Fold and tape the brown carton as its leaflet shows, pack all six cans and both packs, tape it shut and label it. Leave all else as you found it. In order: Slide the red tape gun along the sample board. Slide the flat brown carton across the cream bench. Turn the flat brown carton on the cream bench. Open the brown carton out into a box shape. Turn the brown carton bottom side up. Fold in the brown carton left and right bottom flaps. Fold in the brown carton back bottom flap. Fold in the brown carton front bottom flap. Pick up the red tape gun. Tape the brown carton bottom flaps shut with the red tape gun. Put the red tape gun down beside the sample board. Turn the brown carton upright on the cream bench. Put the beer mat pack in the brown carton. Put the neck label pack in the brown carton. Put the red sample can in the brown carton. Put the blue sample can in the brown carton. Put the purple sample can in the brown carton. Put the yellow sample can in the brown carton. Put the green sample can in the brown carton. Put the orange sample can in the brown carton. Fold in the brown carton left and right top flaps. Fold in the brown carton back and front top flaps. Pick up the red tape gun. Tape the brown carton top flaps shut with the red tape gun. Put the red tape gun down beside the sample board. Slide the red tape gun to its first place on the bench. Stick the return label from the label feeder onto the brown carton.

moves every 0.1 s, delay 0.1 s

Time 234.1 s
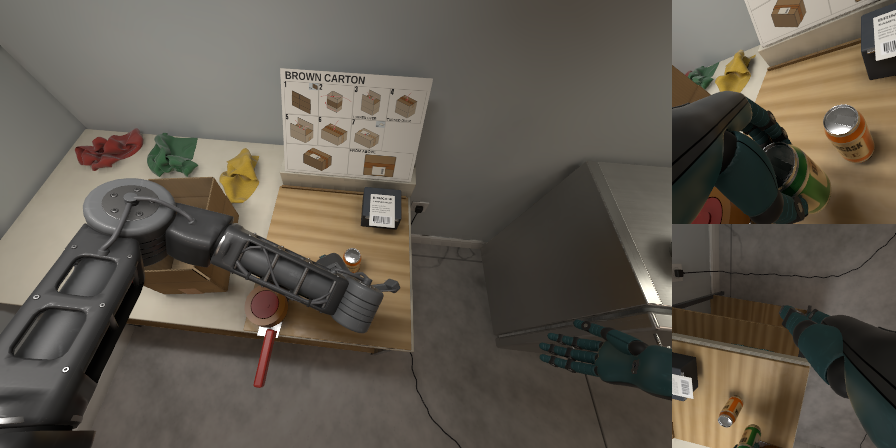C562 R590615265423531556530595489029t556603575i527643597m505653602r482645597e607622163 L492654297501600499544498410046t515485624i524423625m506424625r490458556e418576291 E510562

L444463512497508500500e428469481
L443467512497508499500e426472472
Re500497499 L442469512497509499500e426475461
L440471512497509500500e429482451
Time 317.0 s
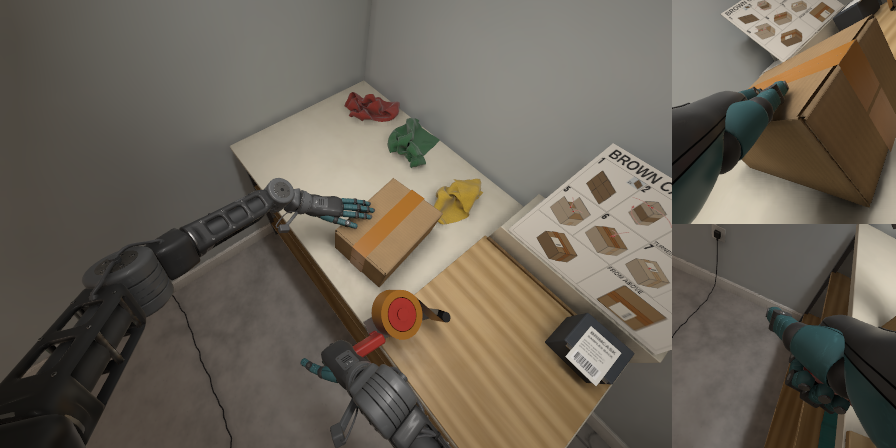C562 R505676240508595470448529580000t566595580i522540570m505537567r488538569e576643172 L502678344535593504407535495029t556396575i527356597m504347602r482355598e413610277 E510562

R531531474492495478500 Li500503503
R527528477493495481500
R522522482495495485500 Li499504503
R513512490498497491500
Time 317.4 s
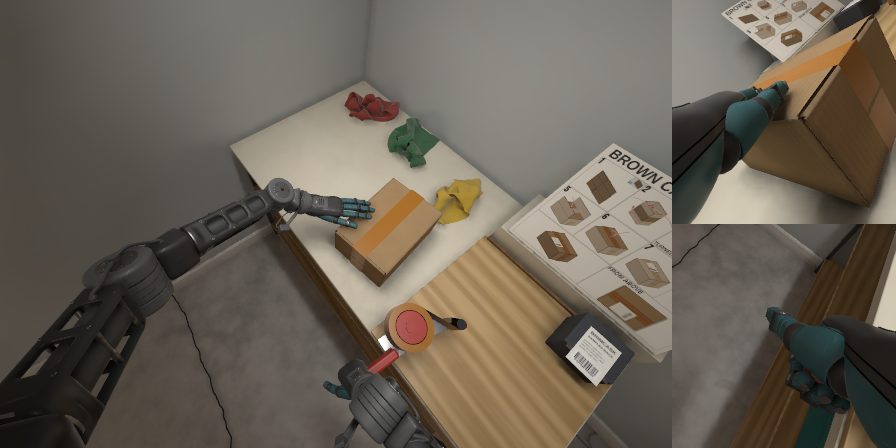C562 R516686231530587462452549573000t566595580i522539570m505537567r488538568e580641172 L502678344535593504407535495029t556396575i527356597m504347602r482355598e413610277 E510562

hold
Li499504504
hold
R499501499
R499508499
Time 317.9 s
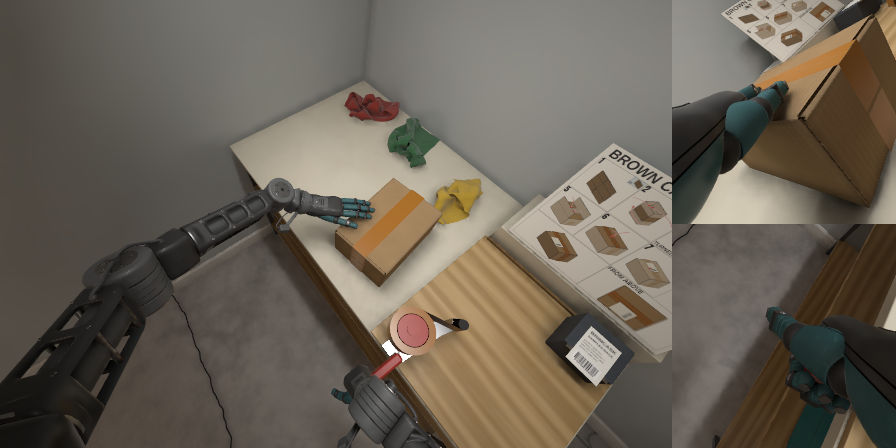C562 R518688230535585460453552571000t566595580i522539570m505537567r488538568e580641172 L502678344535593504407535495029t556396575i527357596m504347602r482355598e413610277 E510562

R500515499502500499500
R500520499
R500521499 Li499503504
R500518499
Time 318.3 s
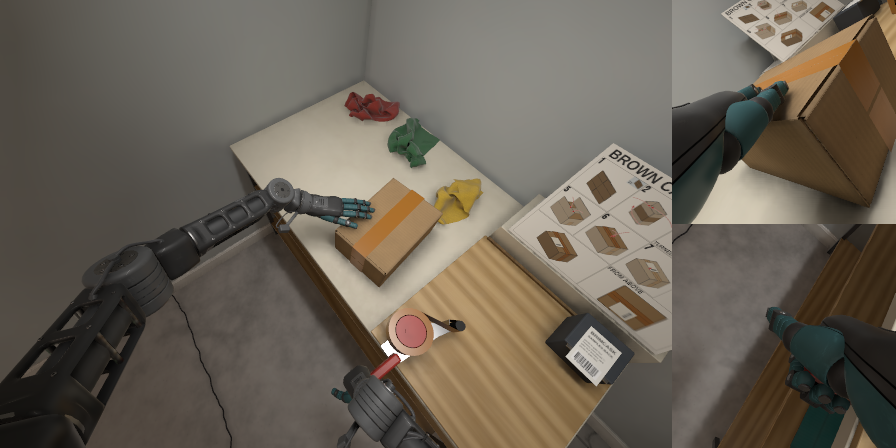C562 R518695230535585460453552571000t566595580i522539570m505537567r488538568e581641172 L502678344535593504407535495029t556396575i527357596m504347602r482355598e413610277 E510562

R500512500 Li499504505
R500506500 Li499504505
hold
Li500503504
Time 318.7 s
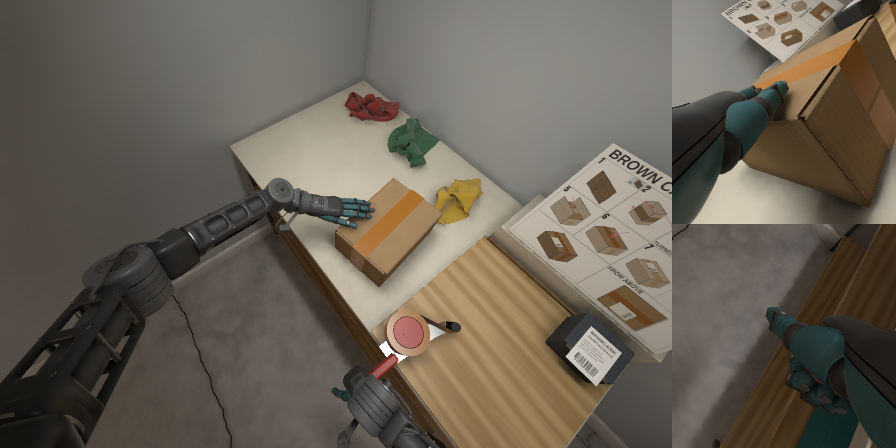C562 R518700230534585460453552571000t566595580i522539570m505537567r488538568e581641172 L502678344535593504407535495029t556396575i527356597m504347602r482355598e413610277 E510562

hold
R500500499500500500500m500501496r500500495 Lr500502502
Ri500504507m500504508r500503507 Li499502503
Ri500518523m500521532r500519528 Li499503504
Ri501535532m500539540r499536535 Li499504504
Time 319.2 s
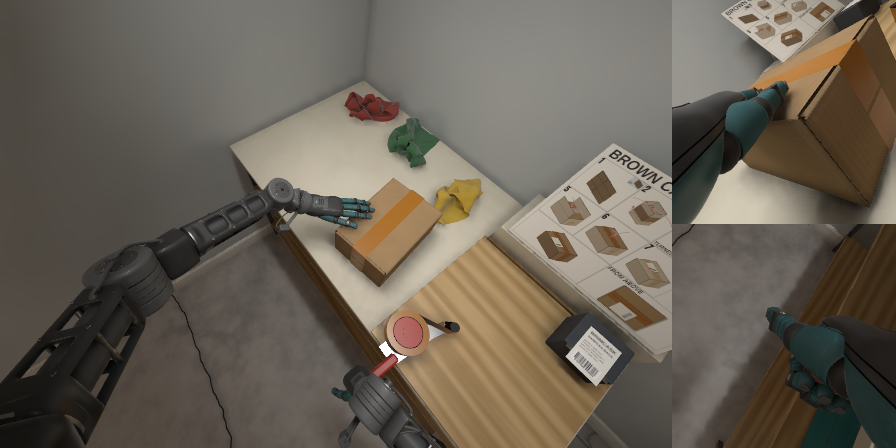C562 R518700230534585459452553570000t566595580i522541574m505539572r488539573e581641172 L502678344535593504407535495030t556396575i527356597m505347602r483355597e413610277 E510562

Ri501535525m500539532r498538527 Li499506506r499502502
R500501498501500500500i501522511m500524512r498524511
Rt499500500i501512503m500513504r499510502 Li500503503
Rm500507501r500502500
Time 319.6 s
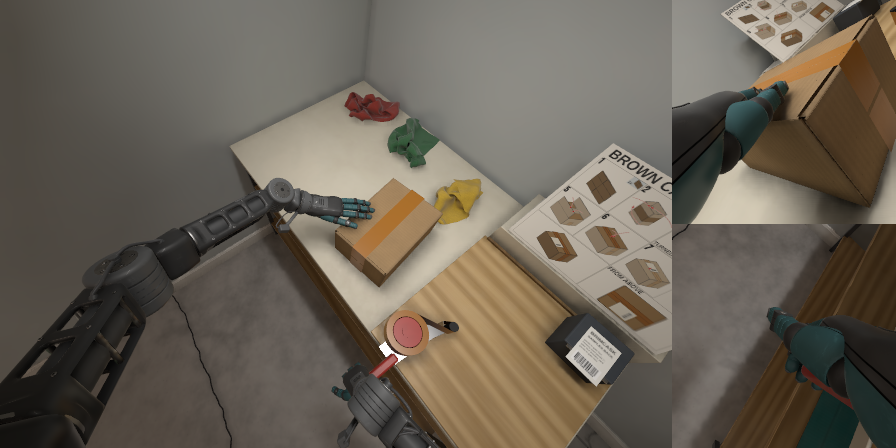C562 R518700230534585461453552571000t565595579i523576604m505578610r487577606e581641172 L502678344535593504407536496029t556396575i527357597m505347602r482356598e413610277 E510562

Ri500503501
hold
Li499503503m495526520
Lr500502503
hold
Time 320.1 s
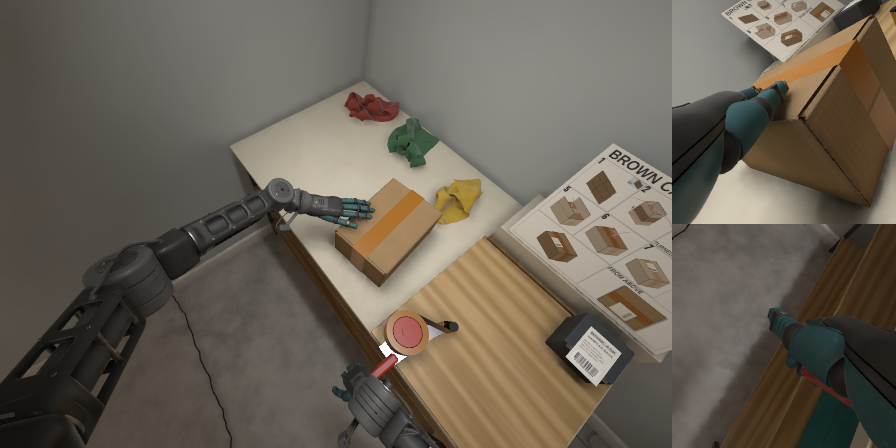C562 R518700230534585461453552571000t564595579i523580605m505584611r487578606e581641172 L502678344535593504407535495029t556396575i527356596m504347602r482355597e413610277 E510562

Lr500502502
Lr500502502
Lm495526521
Li500503504
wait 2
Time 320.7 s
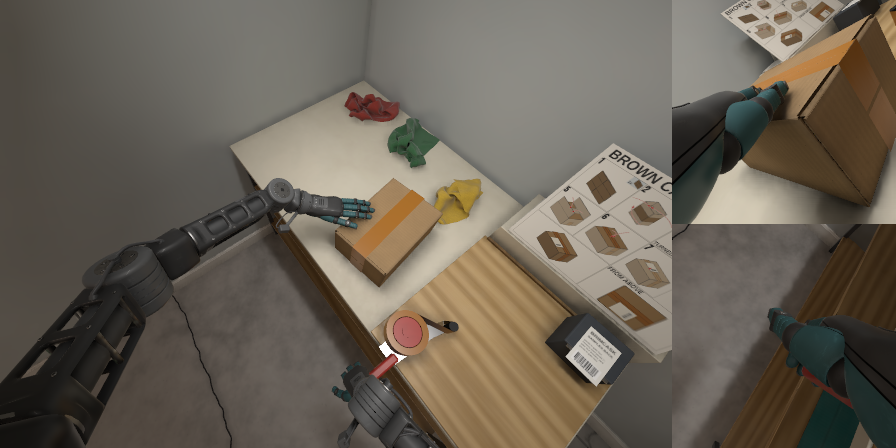C562 R518700230534585461453552571000t564595579i523580605m505584611r487578606e581641172 L502678344535594504407535495030t556396575i527356596m504346601r482355597e413610277 E510562

hold
hold
Lm495527521
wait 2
Lr499502503
R499498499498500499500 Lm495527521
R498496500495499498500 Li499503503
R498493501492499498500 Lr500504505
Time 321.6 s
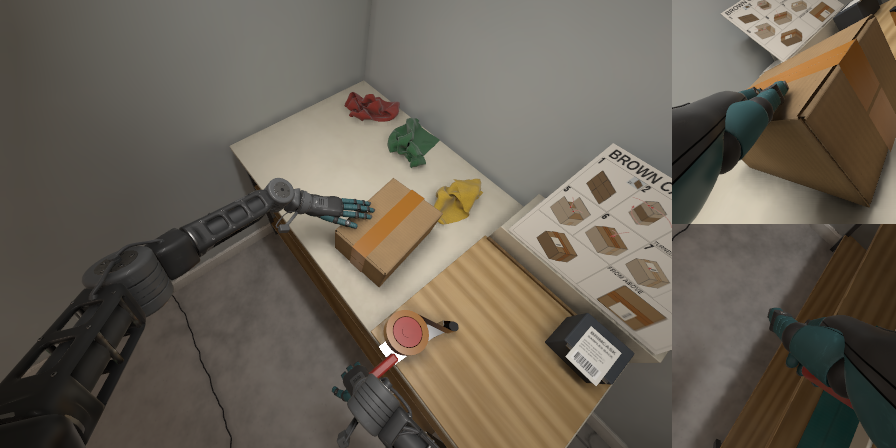C562 R518699230535584458453555569000t564595579i523580605m505584611r487578606e580642173 L502678344535593504407535495030t556396575i527356597m504347602r482355598e413610277 E510562

R498492502491499497500 Lr500505505
R497492503491499497500 Li500504504r500505505
R495491504492499497500 Lm495527521
R493490507494499498500 Lr500502501
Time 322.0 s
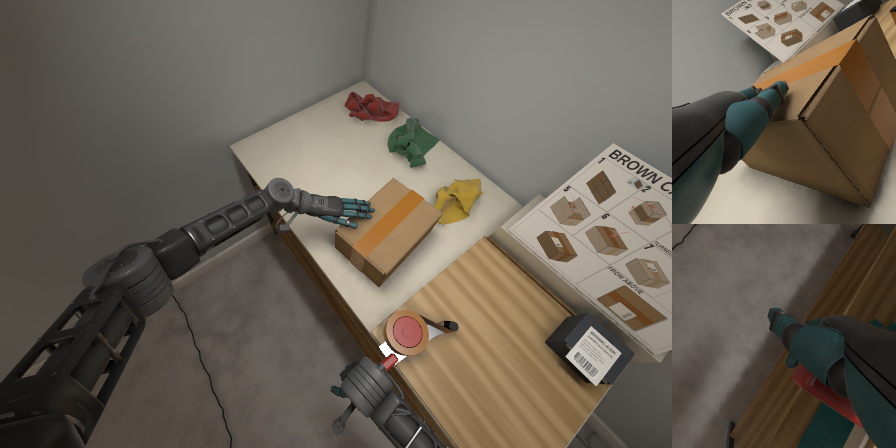C562 R517695231540576448455565561000t564595579i523580605m505584611r487578606e574644179 L502678344535593504407535496029t556396575i527357597m504347602r482356598e413610277 E510562

R491490510496499499500 Lr500501501
R490490512 Lm495526521r500501501
R490488511
R493481508
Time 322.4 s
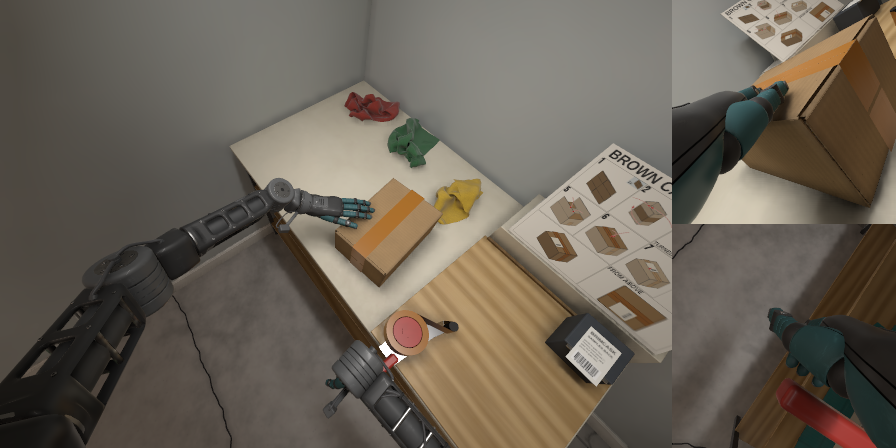C562 R513691236540575447454567559000t564595579i523580605m505584611r487578606e569646185 L502678344535594504407535495029t556396575i527356596m504346602r482355597e413610277 E510562

R497475503
R501476499 Li499504505
R502480496
R503482495
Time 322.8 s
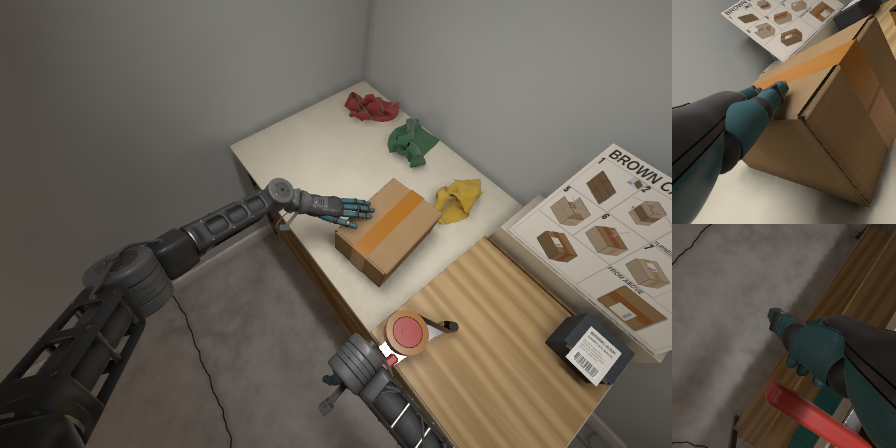C562 R513680236540575447454566559000t564595579i523580605m505584611r487578606e568647186 L502678344535594504407535495030t556396575i527356597m504346602r482355597e413610277 E510562

R501481496500500500500e511499512
R502481495e538493540
R505478494e551485557
R508476493e547480556
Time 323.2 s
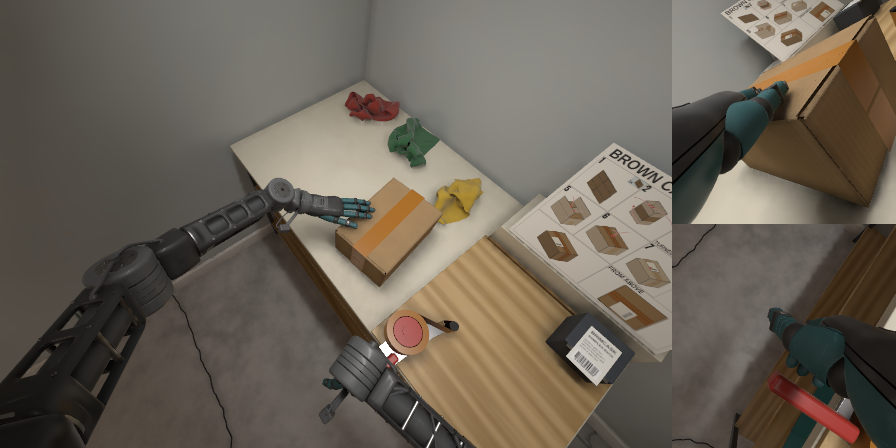C562 R514673235540575448454566560000t564595579i523580605m505584611r487578606e579644199 L502678344535594504407535495030t556396575i527356597m505346602r482355597e413610277 E510562

R504483493e526485534 Li500505505m495527521
R502493496 Lm495527521
hold
Lr500502502
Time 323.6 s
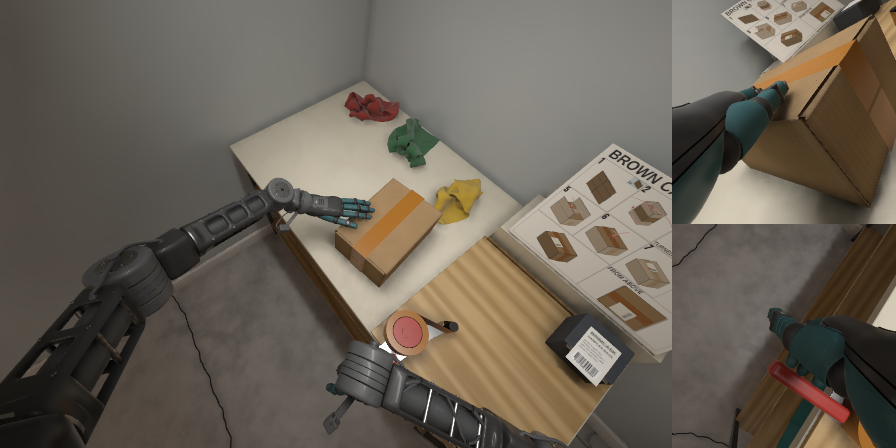C562 R515669233540575447454566559000t564595579i523580605m505584611r487578606e586640208 L502678344535593504407535495029t556396575i527357597m504347602r482355597e413610277 E510562

hold
Rt507491506i500503506m500501501r500500501
Rt512463525i499510516m500503505r500504505
R499500499500500499500t495432540i499520518m499513511r500513512 Li500504504
Rt457411538i498518512m499516511r501521514
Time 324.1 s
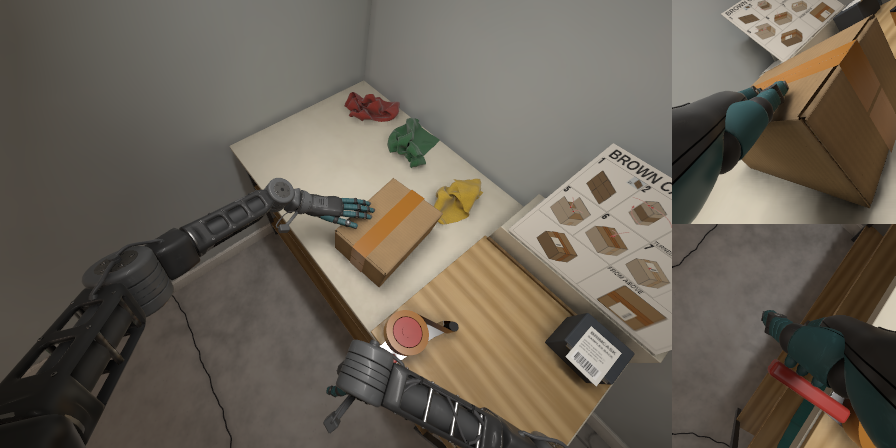C562 R515669233540575447455567559014t575562603i522593621m505589617r487584612e586640208 L502678344535593504407536495029t556396575i527357597m504347602r482355597e413610277 E510562

Rt443428521i499513503m499516508r501519510
Rt459457504r501515504 Li499504505r501502502
Rt482481497m500505502r500507501
Rt492492498
